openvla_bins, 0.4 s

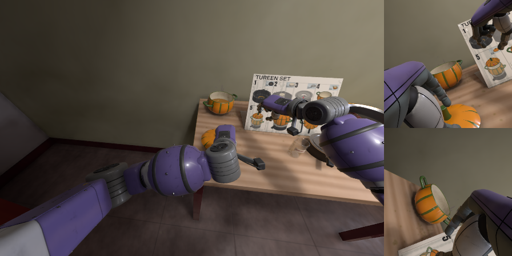R 318 -59 564, 16 29 94, -57 -75 33, 16, tips 15 25 124, 16 69 125, 6 43 75, -10 40 66. L 145 55 496, 28 39 88, -7 92 -39, 18, tips 16 -24 125, 15 -70 126, 6 -43 74, -10 -40 66. Base. Head 5 43. Camera 507, 0 -74 -68

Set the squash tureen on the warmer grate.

128 128 128 128 128 128 44 128 128 128 128 128 128 128 128 128 128 128 128 128 128 128 128 128 128 47 128 128 128 128 128 128 128 128 128 128 128 128 139 167 121 128 128
